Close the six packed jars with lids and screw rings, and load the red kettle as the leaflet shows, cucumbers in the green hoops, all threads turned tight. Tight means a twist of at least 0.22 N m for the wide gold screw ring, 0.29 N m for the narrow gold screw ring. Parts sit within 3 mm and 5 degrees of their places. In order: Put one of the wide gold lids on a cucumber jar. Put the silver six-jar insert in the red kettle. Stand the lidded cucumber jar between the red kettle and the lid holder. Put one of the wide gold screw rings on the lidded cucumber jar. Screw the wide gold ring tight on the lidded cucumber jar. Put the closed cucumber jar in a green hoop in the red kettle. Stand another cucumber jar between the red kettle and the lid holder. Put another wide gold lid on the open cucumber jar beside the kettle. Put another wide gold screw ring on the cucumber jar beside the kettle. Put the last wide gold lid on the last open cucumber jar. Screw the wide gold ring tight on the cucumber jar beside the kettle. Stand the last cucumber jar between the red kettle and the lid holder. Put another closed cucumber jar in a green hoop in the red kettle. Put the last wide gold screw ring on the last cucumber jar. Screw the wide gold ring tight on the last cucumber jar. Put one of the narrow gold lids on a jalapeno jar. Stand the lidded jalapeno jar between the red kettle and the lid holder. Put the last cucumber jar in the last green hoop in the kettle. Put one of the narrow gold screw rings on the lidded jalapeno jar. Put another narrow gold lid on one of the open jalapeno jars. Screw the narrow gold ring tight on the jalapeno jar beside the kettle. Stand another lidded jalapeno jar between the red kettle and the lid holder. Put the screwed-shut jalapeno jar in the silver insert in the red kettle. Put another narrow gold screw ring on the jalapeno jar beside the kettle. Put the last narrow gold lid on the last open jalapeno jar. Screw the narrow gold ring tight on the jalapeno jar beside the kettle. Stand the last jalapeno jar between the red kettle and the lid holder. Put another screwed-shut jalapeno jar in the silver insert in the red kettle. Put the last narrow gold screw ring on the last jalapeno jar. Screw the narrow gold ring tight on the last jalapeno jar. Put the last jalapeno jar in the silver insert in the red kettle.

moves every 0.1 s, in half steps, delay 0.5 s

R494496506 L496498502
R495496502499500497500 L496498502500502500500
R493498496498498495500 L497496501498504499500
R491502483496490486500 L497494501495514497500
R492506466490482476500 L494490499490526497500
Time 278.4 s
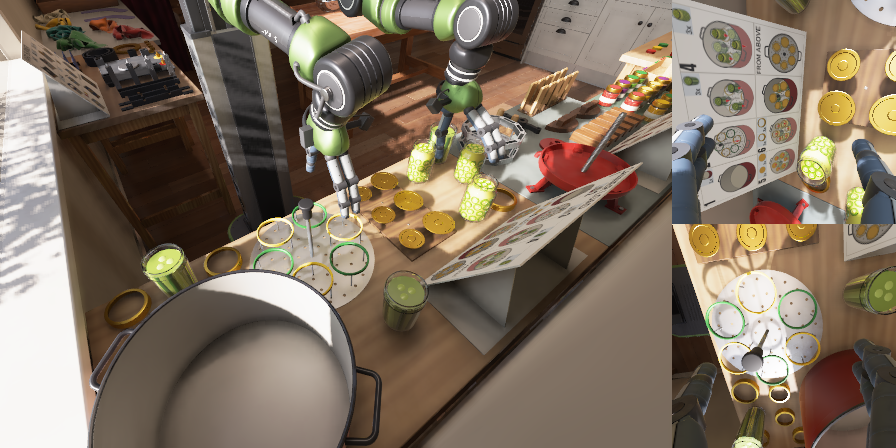C548 R496596361500600500553500415126t500425646i512574647m488574647e447511404 L567596385525588459454548575126t500575645i512426647m488426647e515539469

R496506447485466462500 L490486501487544495500
R499500437479450451500 L484480505484560491500
R498490443476436445500 L479476513485574487500
R493478459470426447500 L474472522484582484500
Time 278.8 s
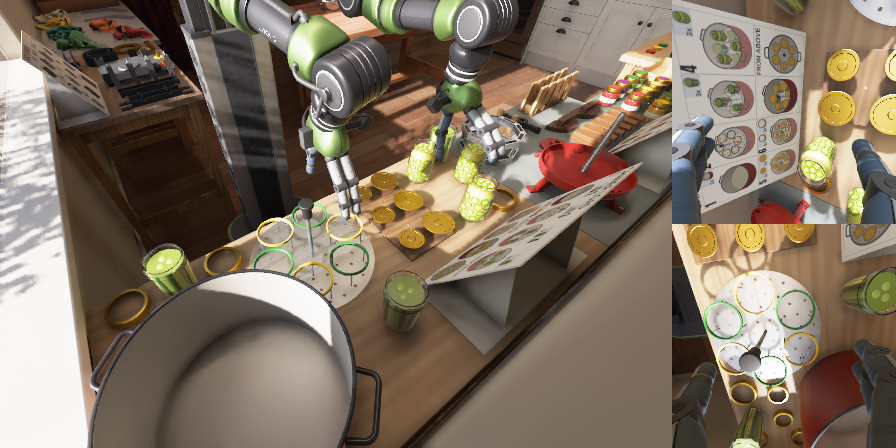C548 R496597360502600500553499415126t500425646i512574647m488574647e447510404 L567596385525588459455548575126t500575645i512426647m488426647e515539469

R482470483468418452500 L472472533486584480500
R469462501464414459500 L469472542489586478500
R449460522462410469500 L469474556493588475500
R430458534458410476500 L468474565497588473500
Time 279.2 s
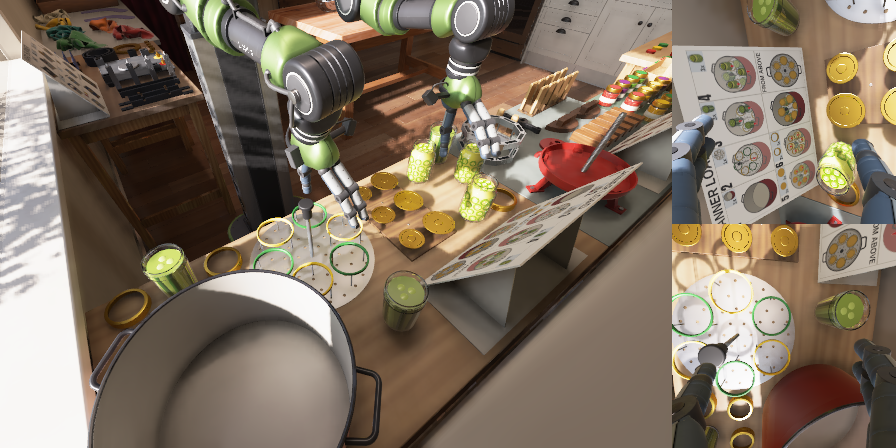C548 R496597350525597494568478430126t500425646i512574647m488574647e440522405 L565593385515583447478555580126t500575645i512426647m488426647e514542472

R408460549458408485500 L473476577502588469500
R390464560457408494500 L472478585505588466500
R371468570456408505500 L478480596511588465500
R356470575455410514500 L483480603514586462500
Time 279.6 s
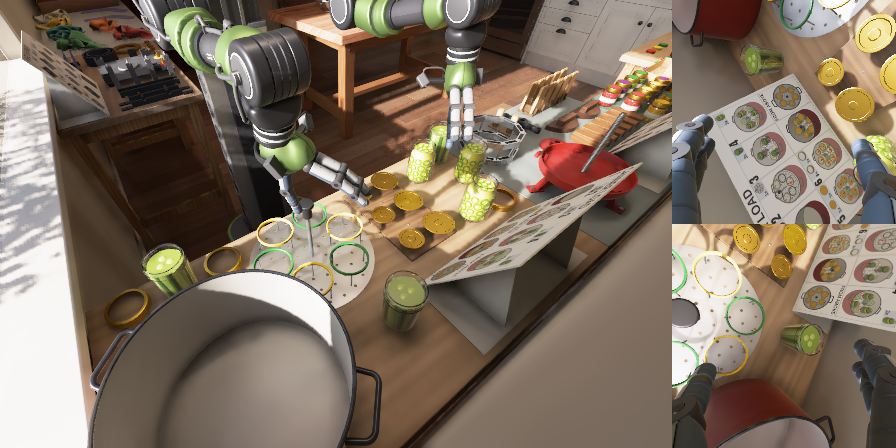C548 R494592346554584497581447475126t500425646i512574647m488574647e427537412 L560589390494578438526561575126t500575645i512426647m488426647e510549481

R342472581454412525500 L492478612520584461500
R331470584456414533500 L496476617524582458500
R323468586460418542500 L505474622527580456500
R317462587463422550500 L510470625533578454500
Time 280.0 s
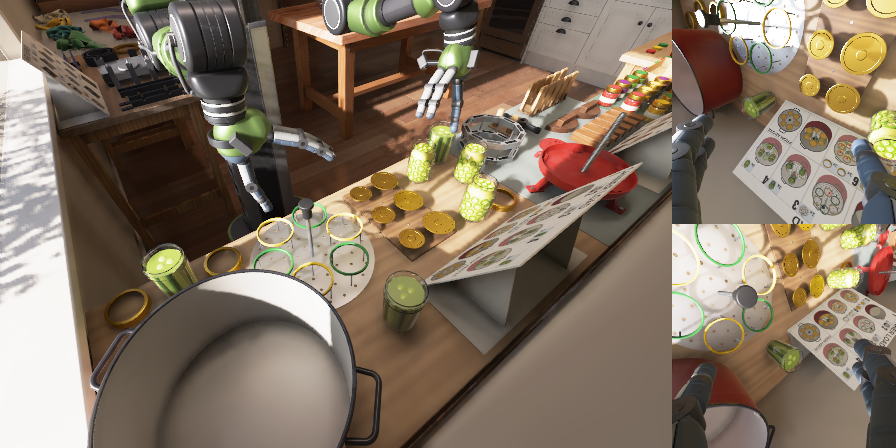C548 R478585355559580508574442533126t500425646i512574647m488574647e414551425 L555585403477581447570552549126t500575645i512426647m488426647e506554490

R328460580466430552500 L514468618534570457500
R350460569472442549500 L515468603531558462500
R388468552483458539500 L513472579526542471500
R425476536489474528500 L511480554518528480500
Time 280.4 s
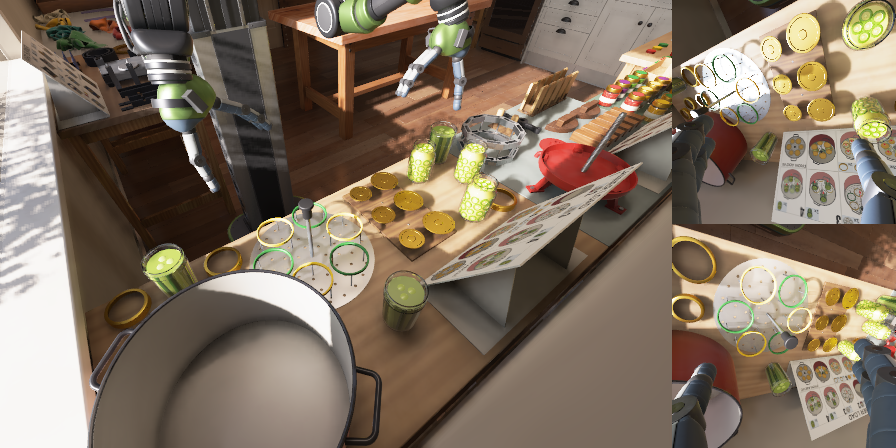C548 R451580368541590512550467580126t500425646i512574647m488574647e400560442 L553581423477592469595528511126t500575645i512426647m488426647e500559499

R457486519495486518500 L506488531511516488500
R481494510
L500498504
hold
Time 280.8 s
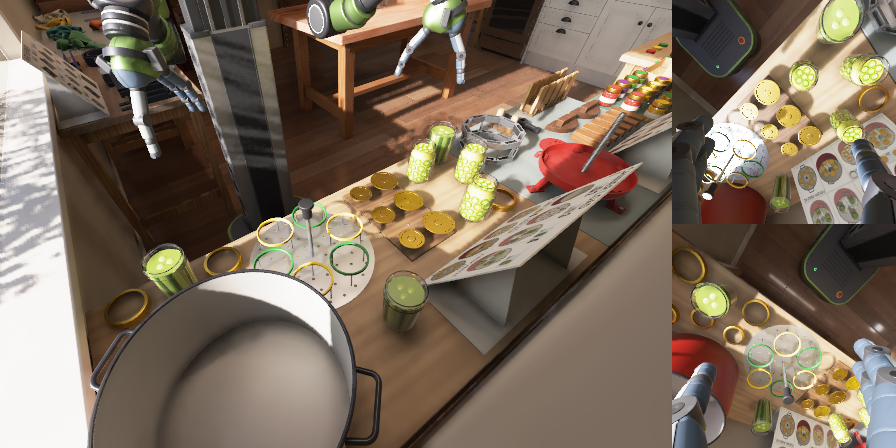C548 R421574381510599503519495598126t500425646i512574647m488574647e389564461 L556576443493600493597505475126t500575645i512426647m488426647e494562507

hold
hold
hold
R498498503 L498498503
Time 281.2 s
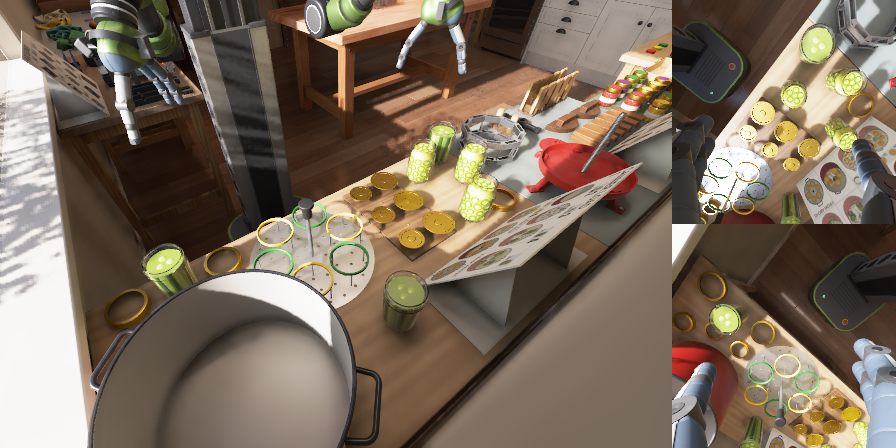C548 R414572385500600500511500599126t500425646i512574647m488574647e386564468 L558574448500600500594500466126t500575645i512426647m488426647e492562510

L498498503
hold
hold
B501500500
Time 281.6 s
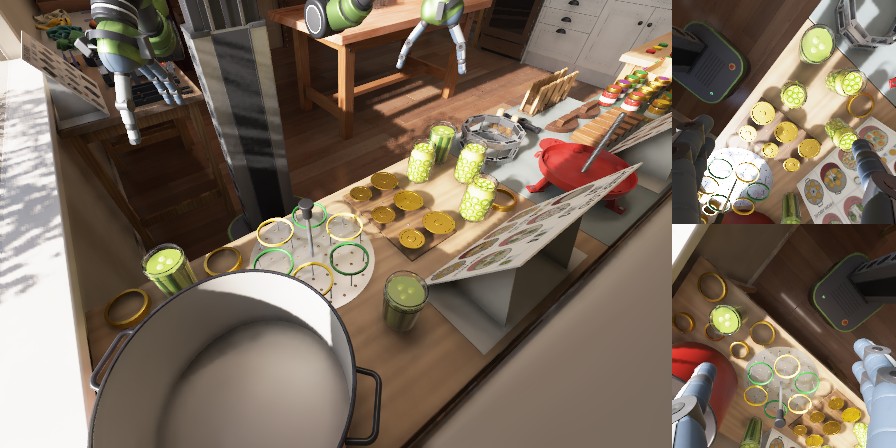C548 R414572385500600500511500599126t500425646i512574647m488574647e386564468 L557574448500600500594500466126t500575645i512426647m488426647e492562510

B506498502
B516496504
L499500497 B527493507
B536490510
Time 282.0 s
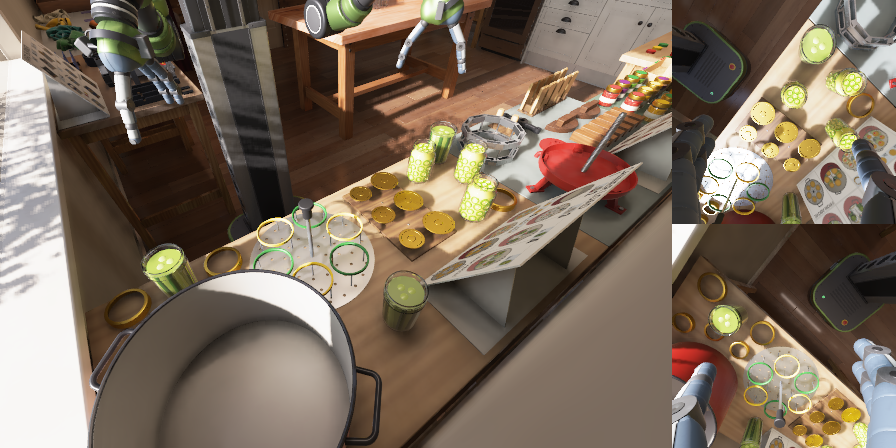C548 R414571385500600500511500599126t500425646i512574647m488574647e386564468 L557574448500600500594500466126t500575645i512426647m488426647e492562510

B544488512
B551487513
B555486514
B556485515
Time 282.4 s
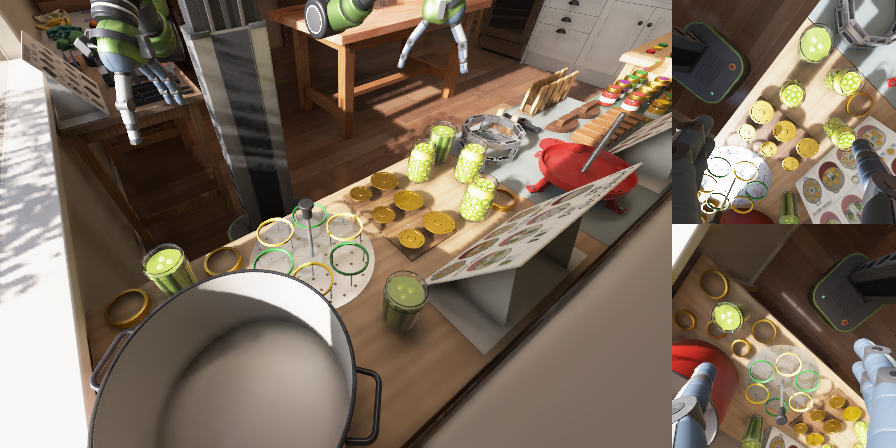C548 R415571382500600499510501599126t500425646i512574647m488574647e387564465 L559573447500600499594500466126t500575645i512426647m488426647e493562508

B555486515
B552487515
B547488513
B540489511
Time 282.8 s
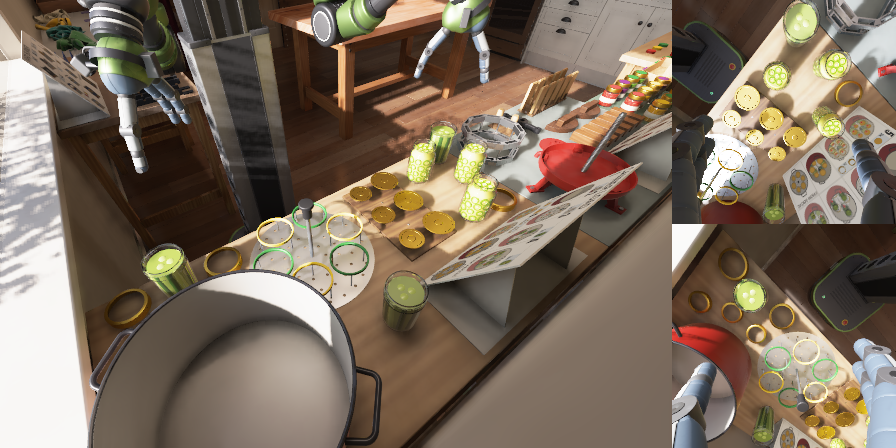C548 R426571361500600500507500600126t500425646i512574647m488574647e394564446 L567574431500600500595500470126t500575645i512426647m488426647e499562492

B532492508
B522494506
B510497503
hold
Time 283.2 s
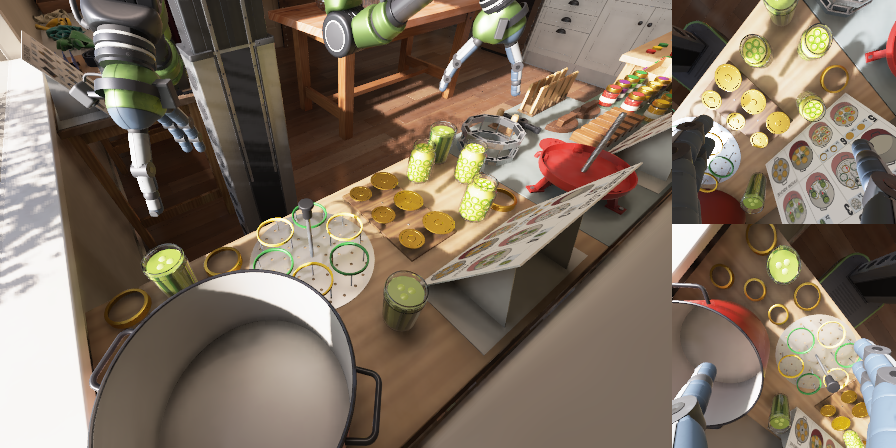C548 R440572339500600500502500600126t500425646i512574647m488574647e404564422 L578574414500600500597500474126t500575645i512426647m488426647e507562473

hold
hold
hold
hold
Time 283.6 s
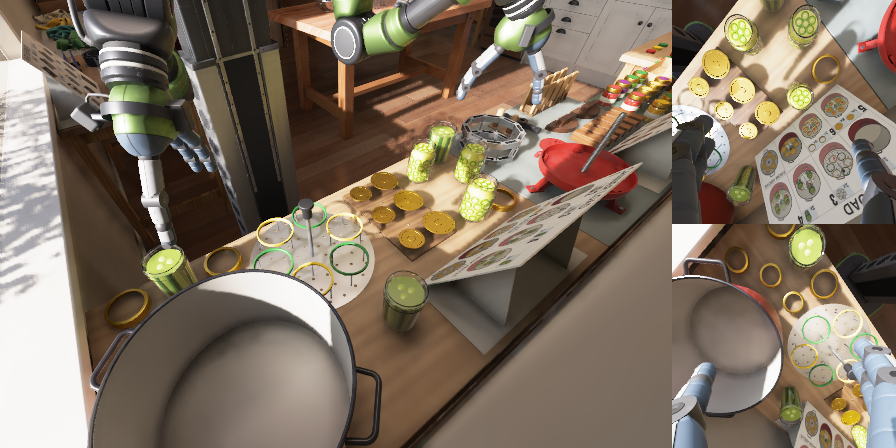C548 R448572327500600500500500600126t500425646i512574647m488574647e411564408 L584574405500600500597500476126t500575645i512426647m488426647e512562461

hold
hold
hold
hold
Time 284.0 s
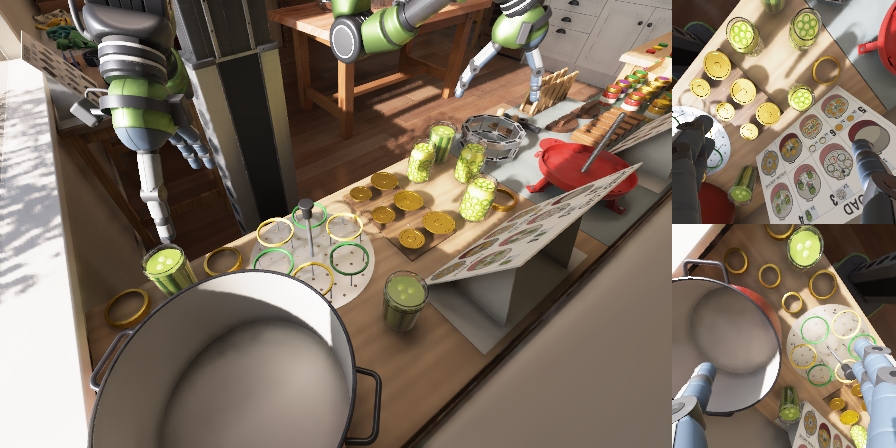C548 R447571329500600500500500600126t500425646i512574647m488574647e411564407 L583573408500600500597500476126t500575645i512426647m488426647e512562461

hold
hold
hold
R500502500 L500502500
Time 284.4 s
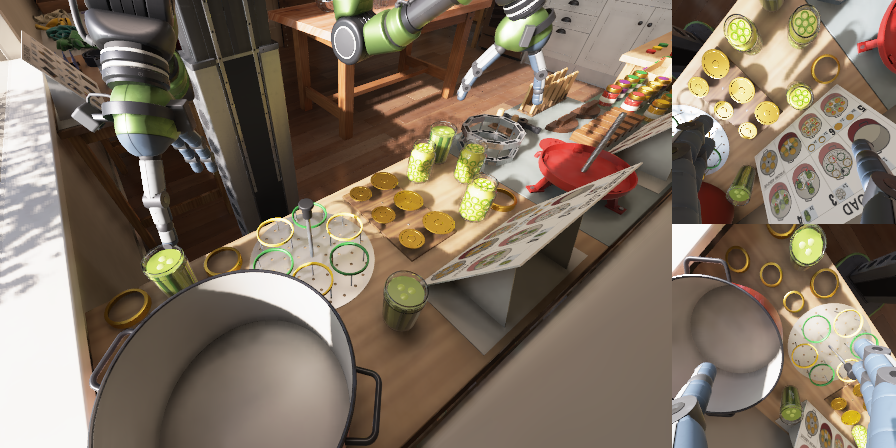C548 R448572327500600500500500600126t500425646i512574647m488574647e411564407 L584574406500600500597500476126t500575645i512426647m488426647e512562461

R499512502e500514500 L499512502e500512500
R498528503e500530500 L498528503e500530500
R498542503e501546498 L498540503e501544498
R498544503e502548497 L498542503e501546498
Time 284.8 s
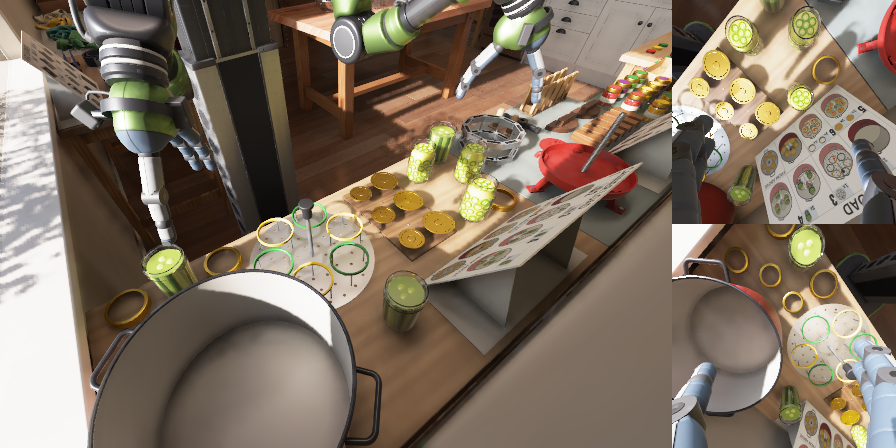C548 R448571328500600500500500600126t500425646i512574647m488574647e411564407 L584574407500600500597500476126t500575645i512426647m488426647e512562461

R499534502e502536497 L499532502e501536498
hold
hold
hold
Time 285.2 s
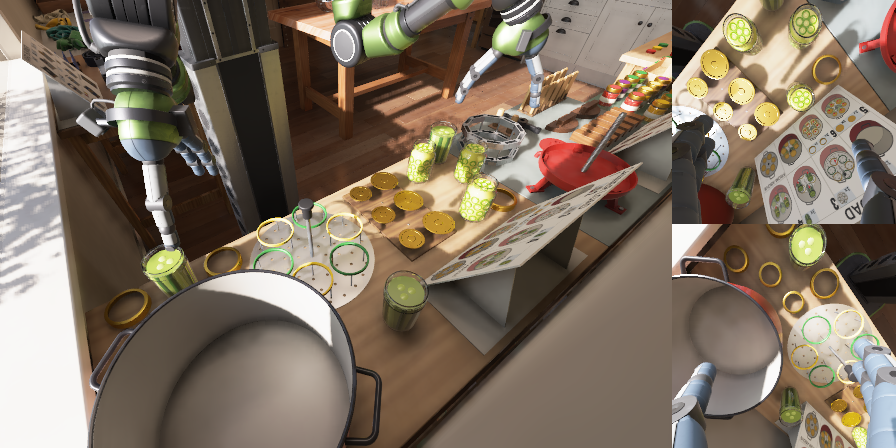C548 R448574327500600500500500600126t500425646i512574647m488574647e411565407 L584576406500600500597500476126t500575645i512426647m488426647e512564461

hold
R501498496500510500500 L489516492500504500500t500493500i500507500m500507500
R505496489500522500500 L477534481500506500500t500488500i500512500m500512500
R507496483500542500500 L463562466500508500500t500488500i500512500m500512500
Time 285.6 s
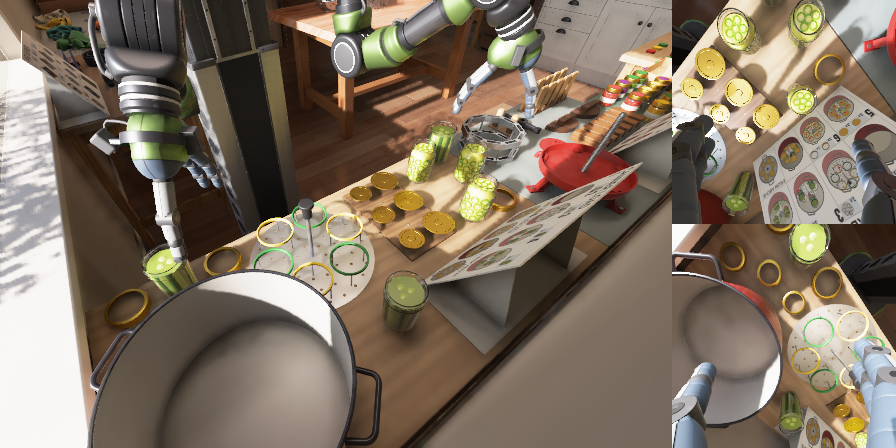C548 R448580328500600500500500600126t500425646i512574647m488574647e411572407 L584582406500600500597500476126t500575645i512426647m488426647e512571461

R508496481500558500500 L454582457500508500500t500489500i500511500m500511500
R508496481500568500500 L451598455500504500500t500498500i500501500m500501500
R510496483500570500500 L453606456t500498500i500501500m500501500
R510494483500558500500 L456610461498496499500t500501500
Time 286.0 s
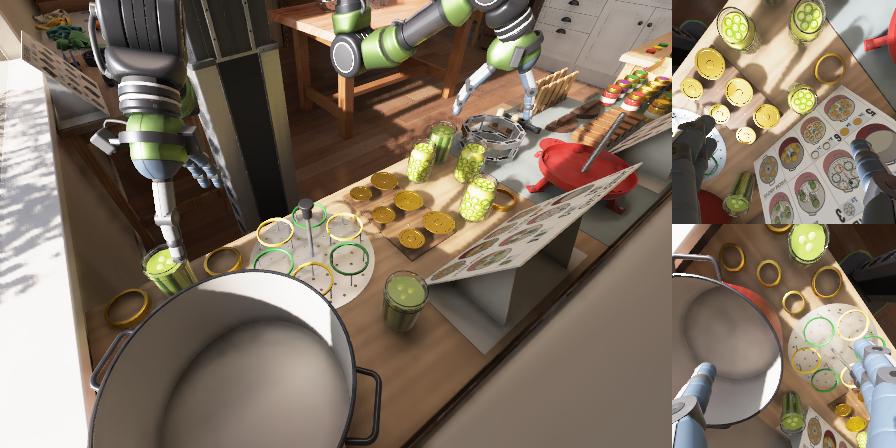C548 R448580327500600500503500600126t500425646i512574647m488574647e411572407 L583584406500600500597500475124t500571646i512430647m488430647e512571461

R509494484500542500500 L462614467498492499500t500497500i500502500m500502500
R505496489499524502500 L467616474498490499500t500498500i500502500m500502500
L474620478499490502500
L480622483497490500500i500500499m500500499
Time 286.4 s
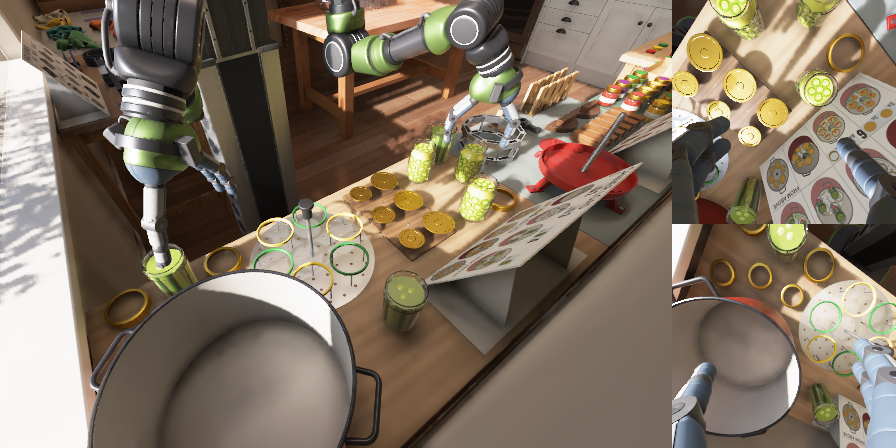C548 R450579324500600500536500593126t500425646i512574647m488574647e415572400 L576598398500600501596500472103t500561646i512440647m488440647e507572464

L484622488498490499500t500498500i500501500m500501500
L489606495i500502500m500502500
L494580498500496500500t500498500
L497546500t500501500i500501500m500501500
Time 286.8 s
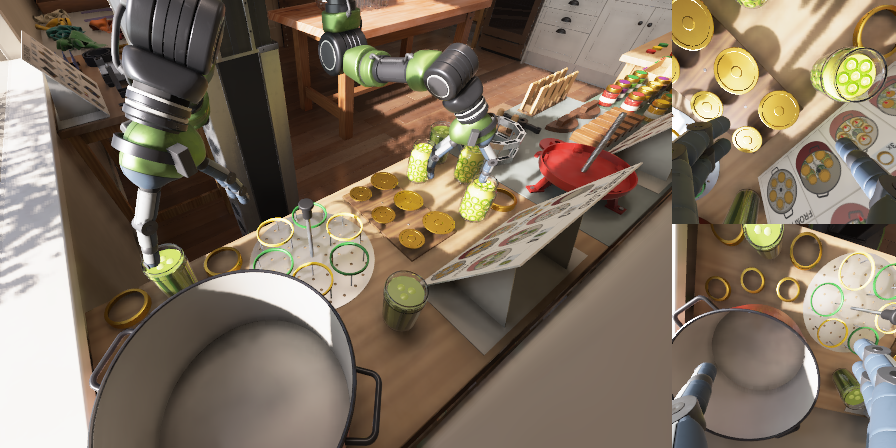C548 R451579321500600500558500582126t500425646i512574647m488574647e420571394 L569618392500600501597500476100t500559646i512442647m488442647e503572467

Lt500498500i500502500m500502500
Lt500500499i500501500m500501500
hold
Lt500501500
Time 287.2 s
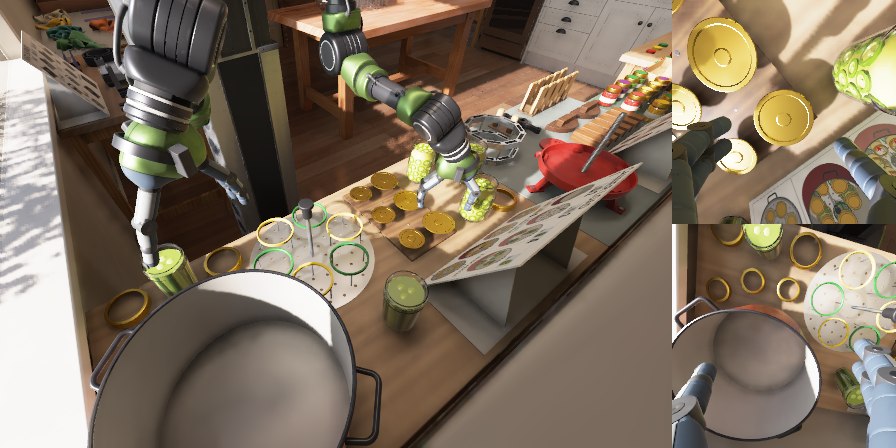C548 R451579321500600500558500581126t500425646i512574647m488574647e420571394 L567638390500600501598500481097t500557646i512443647m488443647e504572466

hold
hold
L502498501
L503498500
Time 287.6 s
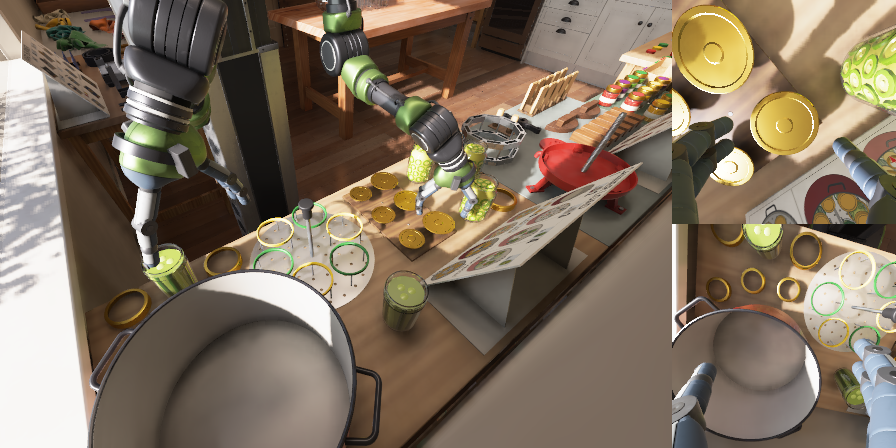C548 R451579321500600500558500582126t500425646i512574647m488574647e420571394 L567642390500600500598500482095t500556645i512444647m488444647e504572465

hold
hold
hold
R509508519501492498500t500504500i500496500m500496500 L499516502
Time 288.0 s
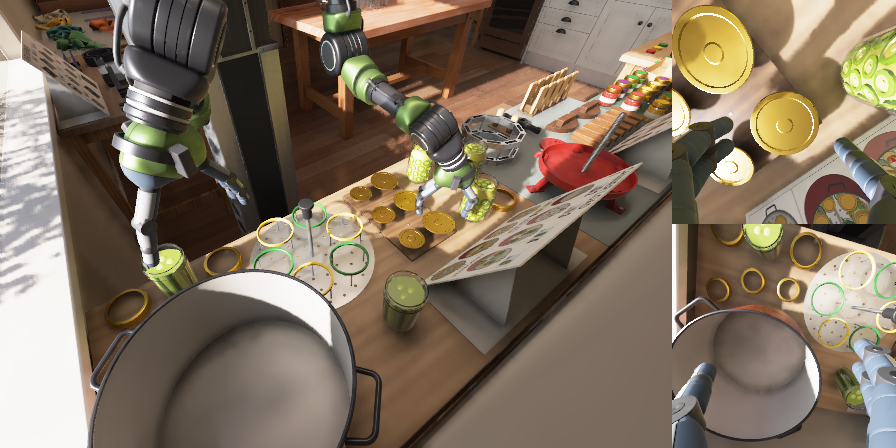C548 R451579321500600500558500582126t500425646i512574647m488574647e420571394 L567642390500600500598500481096t500557646i512444647m488444647e504572465

R524518539501482498500t500512500i500488500m500488500 L499532502499500502500
R543536570500460500500 L499544502
R561548593500440500500t500511499i500490499m500489499 L500542503
R569556609500420500500t500511499i500489499m500489499 L500536503
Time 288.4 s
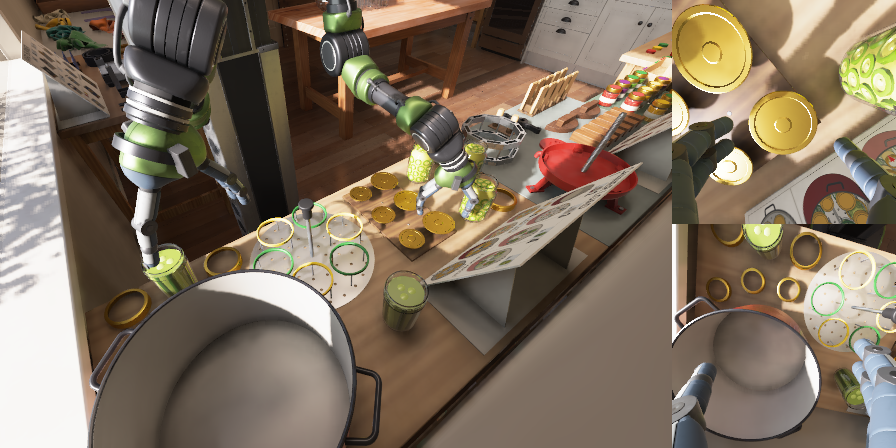C548 R451579321500600500558500582126t500425646i512574647m488574647e420571394 L567642390500600500598500481096t500557646i512444647m488444647e504572465

R571558613501406498500t500511500i500489500m500489500 L498526503
R571558613501400498500t500512500i500488500m500488500 L499514502
R571558610501398498500t500513500i500487500m500487500 L497506500
R571558610501402498500t500512500i500488500m500488500
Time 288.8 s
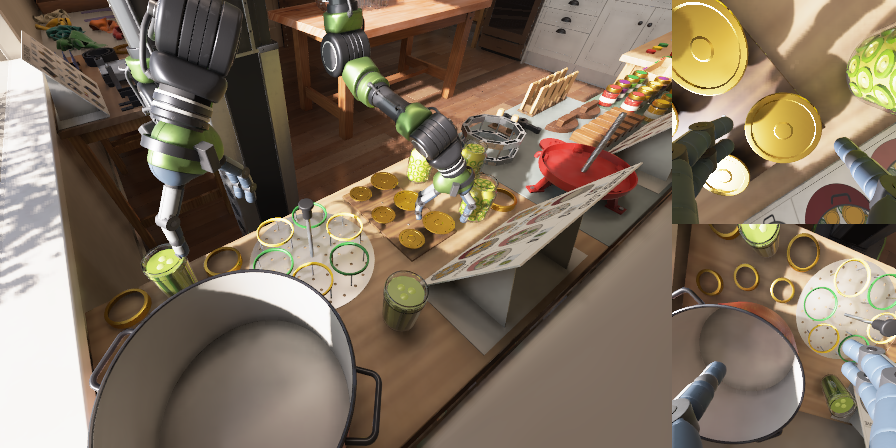C548 R456583328500600500546500589109t500436646i512562647m488562647e417572398 L567648390499600500598501481096t500557646i512444647m488444647e505572464

R570558608502410497500t500507500i500494500m500494500
R559548592502432497500
R545536572502454497500t500503500i500497500m500497500
R524520542501476498500t500502500i500498500m500498500
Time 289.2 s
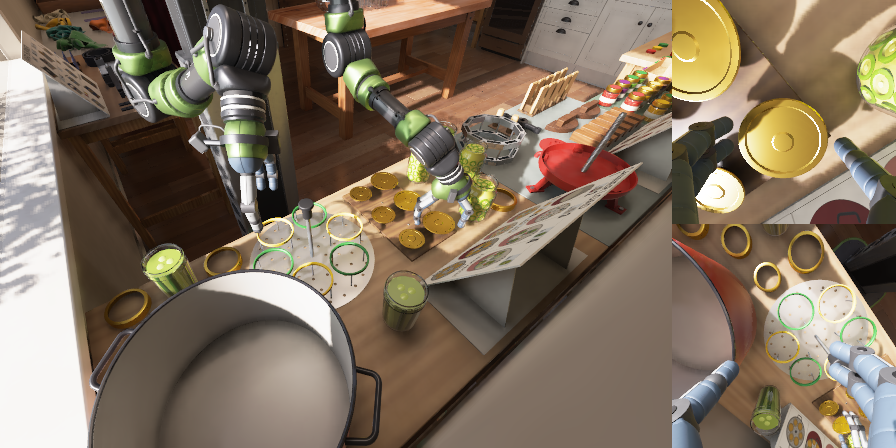C548 R467592345499600500500500600086t500448645i512551647m488551647e405572410 L567652390499600500598501481096t500557646i512444647m488444647e506572463

R510510520t500503500i500498500m500498500
Rt500501500
Rt500503500i500498500m500498500
Rt500502500i500497500m500497500
